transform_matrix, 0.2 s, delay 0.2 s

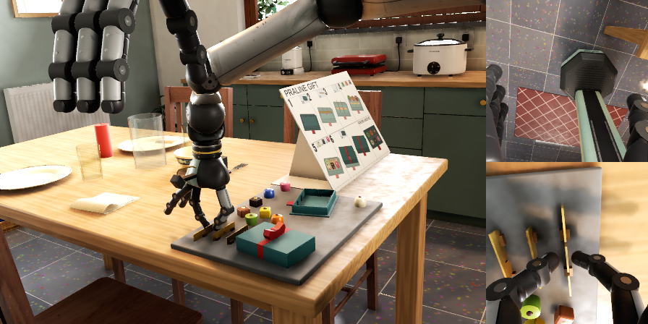R 665 -216 33, 5 0 -100, 99 -16 5, 12, tips 0 -17 145, 23 101 129, 0 12 146, -23 101 129. L 424 238 388, 0 0 -100, 0 -100 0, 126, tips 0 76 145, 23 -74 147, 0 -74 147, -23 -74 147. Base. Camera 172 562 424, 44 -85 -28, -89 -44 -7
right matrix: 0.162 0.985 0.053 0.665 0.987 -0.162 -0.004 -0.216 0.005 0.053 -0.999 0.033; gripper: 0.012; thumb: 0.000 -0.017 0.145; index: 0.023 0.101 0.129; middle: 0.000 0.012 0.146; ring: -0.023 0.101 0.129
left matrix: 1.000 0.001 -0.001 0.424 0.001 -1.000 0.000 0.238 -0.001 0.000 -1.000 0.388; gripper: 0.126; thumb: 0.000 0.076 0.145; index: 0.023 -0.074 0.147; middle: 0.000 -0.074 0.147; ring: -0.023 -0.074 0.147
base: 0.000 0.000 0.000

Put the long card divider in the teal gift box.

right matrix: 0.162 0.985 0.053 0.665 0.987 -0.162 -0.003 -0.216 0.005 0.053 -0.999 0.033; gripper: 0.000; thumb: 0.000 -0.012 0.145; index: 0.023 0.102 0.129; middle: 0.000 0.006 0.147; ring: -0.023 0.102 0.129
left matrix: 1.000 0.001 -0.002 0.424 0.001 -1.000 0.000 0.238 -0.002 0.000 -1.000 0.388
